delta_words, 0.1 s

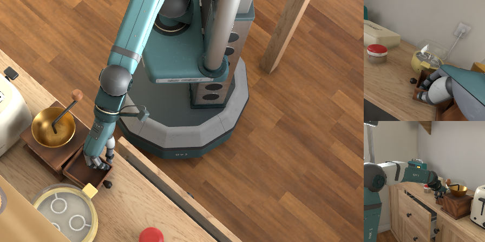R -88 1493 439, 21 94 -28, -68 -6 -73, 0, tips 15 41 124, 22 54 125, 5 56 125. Camera 2379, 7 93 35, 100 -7 0

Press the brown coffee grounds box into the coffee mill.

R right 1 near 1 tipnear 1 cw 3 tipright 3 open 1t501512496i499493498m500497499
